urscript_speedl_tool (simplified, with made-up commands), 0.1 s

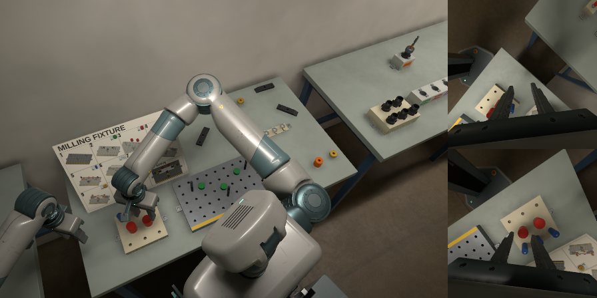R -240 1036 395, 1 100 0, -97 1 24, 47. L -436 977 295, 1 100 0, -97 1 24, 47. Base. Camera 1136, 3 83 55, 100 -4 0

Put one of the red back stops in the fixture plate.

right: speedl(in_tool([0.002, -0.003, 0.009, 0.00, 0.00, 0.00]), a=5)
right: rq_move(162)
left: speedl(in_tool([0.000, 0.000, 0.000, 0.00, 0.00, 0.00]), a=5)
left: rq_move(162)
set_base([0.000, 0.000, 0.00])
